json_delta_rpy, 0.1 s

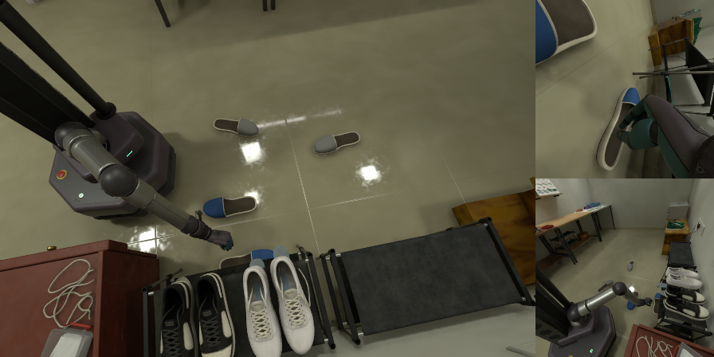R 688 66 79, 42 -33 -85, 62 78 0, 0, tips 15 38 125, 17 55 126, 6 43 74, -10 40 66, -21 39 60. Base. Camera 954 119 1308, -26 25 -93, 76 65 -3

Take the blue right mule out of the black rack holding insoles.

{"arm": {"position": {"x": 7.5, "y": -8.8, "z": -7.5}, "grip": 0.01}}
